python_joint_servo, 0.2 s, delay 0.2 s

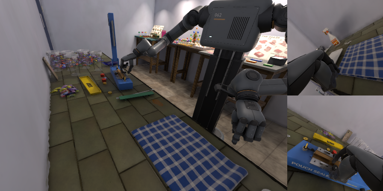R joints -22 55 -5 118 6 -58 71, 474 -471 75, 16 -6 -99, 79 -59 16, 14, tips 17 25 124, 25 68 125, 6 44 75, -13 40 67. L joints 15 44 -43 105 -15 -71 84, 601 254 71, 30 15 -94, -85 -40 -34, 0, tips 24 -44 81, 24 -47 124, 6 -44 75, -13 -41 67. Torso joints 659. Base. Camera 1031 228 395, -64 -59 -50, -69 72 4
right.servo_j([-0.379, 0.956, -0.080, 2.051, 0.108, -1.013, 1.235])
right.gripper.move(0.014)
right.move_thumb(0.017, 0.025, 0.124)
right.move_index(0.025, 0.068, 0.125)
right.move_middle(0.006, 0.044, 0.075)
right.move_ring(-0.013, 0.040, 0.067)
left.servo_j([0.262, 0.760, -0.753, 1.824, -0.265, -1.236, 1.459])
left.gripper.move(0.000)
left.move_thumb(0.024, -0.044, 0.081)
left.move_index(0.024, -0.047, 0.124)
left.move_middle(0.006, -0.044, 0.075)
left.move_ring(-0.013, -0.041, 0.067)
torso.move(0.659)
base.move(0.000, 0.000, 0.000)

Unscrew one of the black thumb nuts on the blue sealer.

right.servo_j([-0.392, 0.973, -0.056, 2.038, 0.137, -0.990, 1.223])
right.gripper.move(0.013)
right.move_thumb(0.017, 0.026, 0.123)
right.move_index(0.025, 0.067, 0.124)
right.move_middle(0.006, 0.043, 0.075)
left.servo_j([0.261, 0.761, -0.753, 1.825, -0.265, -1.237, 1.458])
left.move_index(0.023, -0.047, 0.124)
